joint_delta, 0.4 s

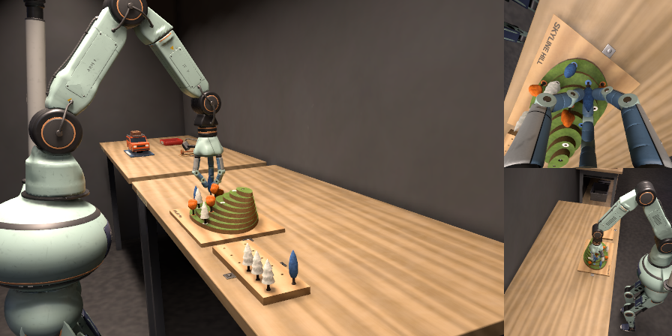R joints -8 23 118 -1 34 3, 415 57 87, 0 0 -100, 99 10 0, 13, tips 0 -15 146, 13 8 146, -11 7 146. Torso joints 305. Base. Camera 0 -1280 397, 38 91 -19, 92 -39 -4

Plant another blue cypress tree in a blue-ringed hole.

R500513502500485500488t500509496i487493493m511495494
